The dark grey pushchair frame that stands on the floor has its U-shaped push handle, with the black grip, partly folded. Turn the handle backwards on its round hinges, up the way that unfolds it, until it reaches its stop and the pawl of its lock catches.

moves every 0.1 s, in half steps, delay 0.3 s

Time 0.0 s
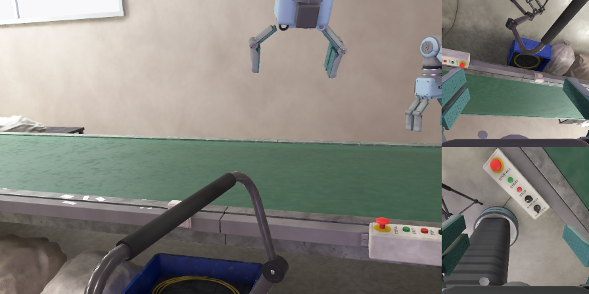C514 R649566552500600500589500546120e676526501 L531513439493590543400493497120e557471359

hold
L492510500497502503500
L476524501494506506500
L458544506490508510500
L442560507484512513500
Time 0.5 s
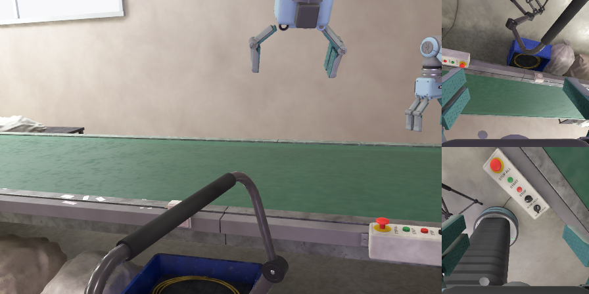C514 R649566552500600500589500546120e676526501 L531513439493590543400493497120e557471359

L434570507482514516500
L432570508482516518500
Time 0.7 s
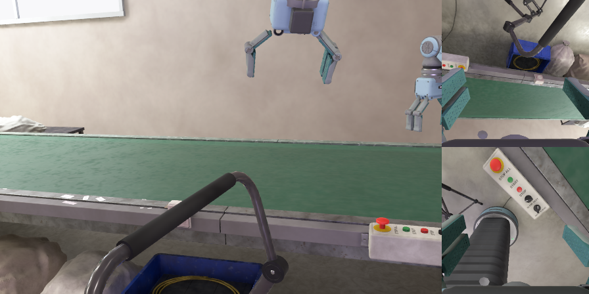C514 R649566552500600500589500546120e676526501 L527516439492591541400491500120e556471360

L435572508480516523500
L439570507479518524500
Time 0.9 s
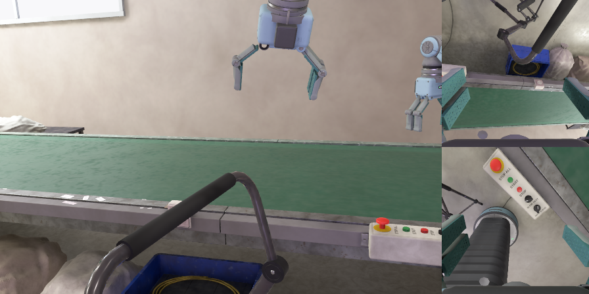C514 R649566552500600500589500546120e676526501 L521523440490593535401487506120e555470365

L443570506479518524500
L448566507479518521500
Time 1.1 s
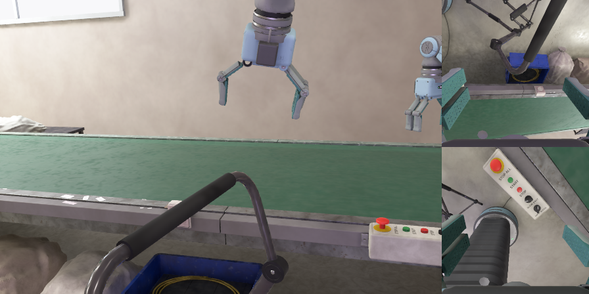C514 R649566552500600500589500546120e676526501 L514531441486594530403482513120e553469371

L453562507479518521500
L460558506480518523500
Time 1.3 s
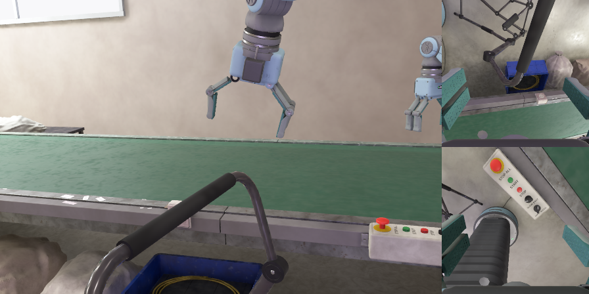C514 R649566552500600500589500546120e676526501 L508539442480595523405476521120e552468378

L470548504482516521500
L482534504487512516500
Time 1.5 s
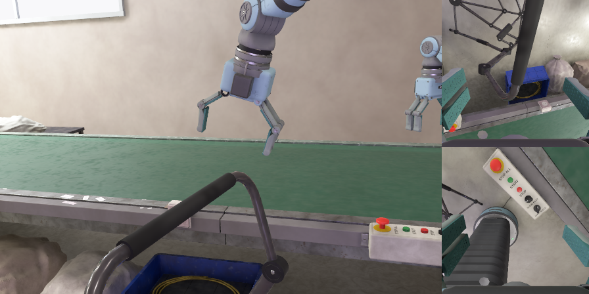C514 R649566552500600500589500546120e676526501 L503546442475595517409471529120e550469385

L490518501493508510500
L497506500
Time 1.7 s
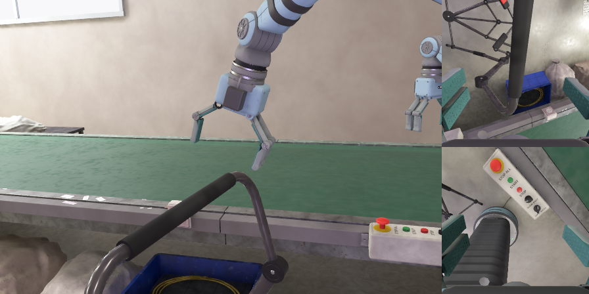C514 R649566552500600500589500546120e676526501 L499552443469594512413467537120e550470392

L501500499499500501500
hold
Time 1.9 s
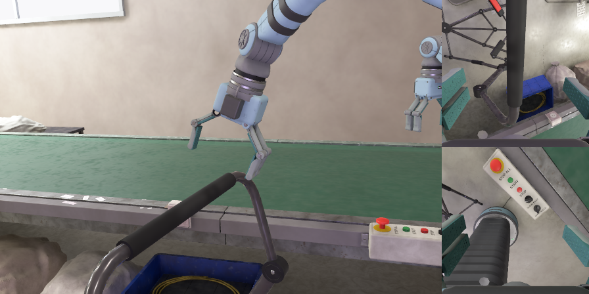C514 R649566553500600500589500546120e676526501 L497555443466594509416465541120e549471396

L500500500500500500476
L496516501
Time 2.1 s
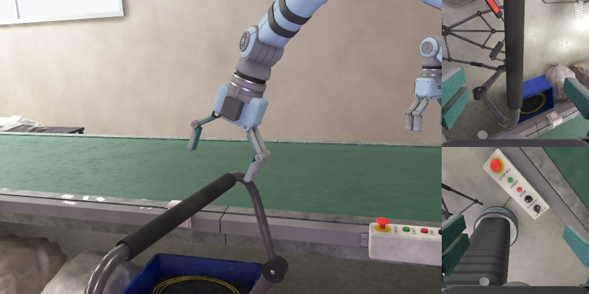C514 R649566552500600500589500546120e676526501 L497556443465593509417464543120e549471397

L489538503500500500460
L479558504500500500460
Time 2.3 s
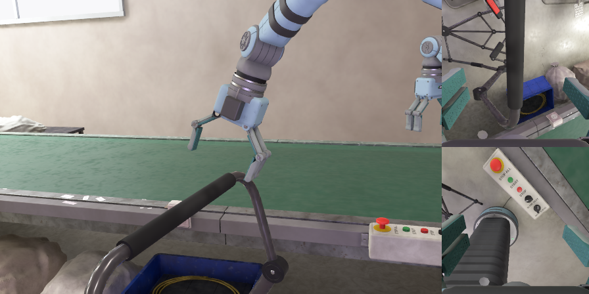C514 R649566552500600500589500546120e676526501 L497555443464593508417464543120e549471397

R500500500 L473572507500500500460
L476566507501500501472
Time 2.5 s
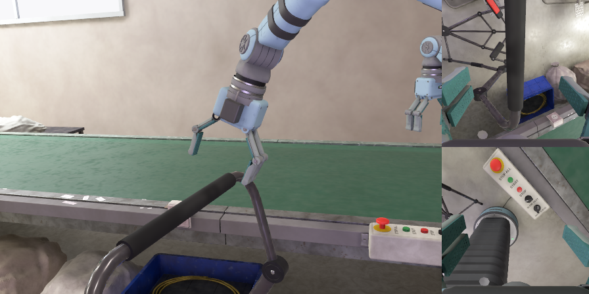C514 R649566552500600500589500546120e676526501 L496558443465593508417464543105e549472398

L482548504
L490524501
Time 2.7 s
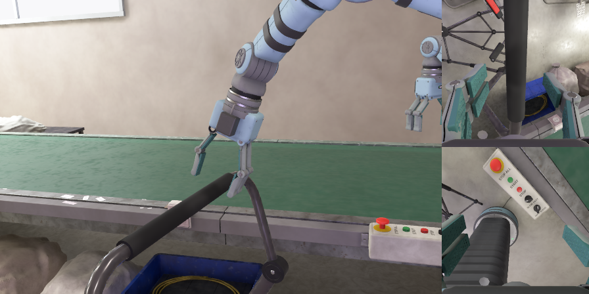C514 R649566552500600500589500546120e676526501 L494564444465593508417465543068e548475402

L497508500
hold
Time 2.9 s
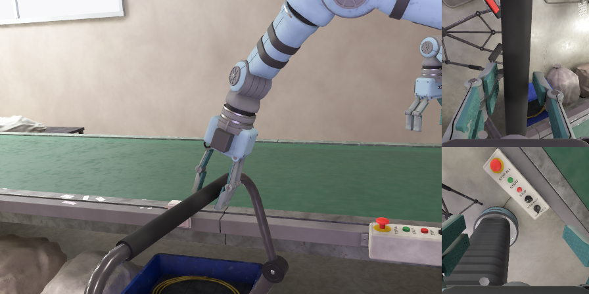C514 R649566552500600500589500546120e676526501 L491571444465593508417465543047e547480406

L500498500500500500480
hold
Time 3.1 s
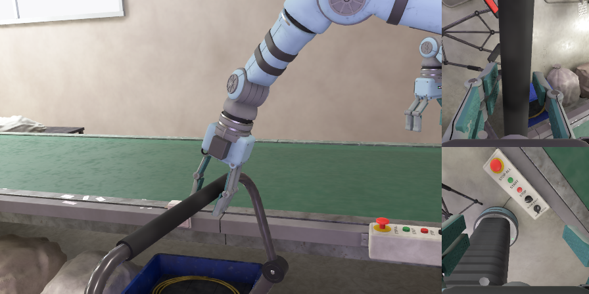C514 R649566553500600500589500546120e676526501 L491573445464593508417464543047e547482408

L500500500
hold
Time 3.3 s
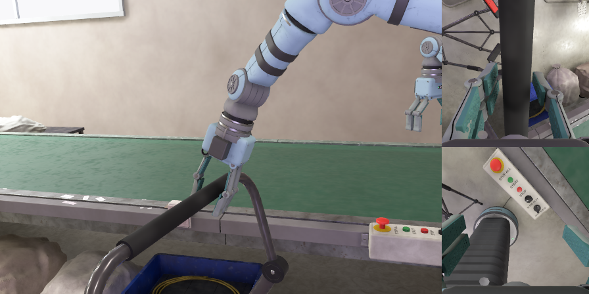C514 R649566552500600500589500546120e676526501 L491573444464593509417464543045e547482408

L501502499500500500495
L510500496499500499500
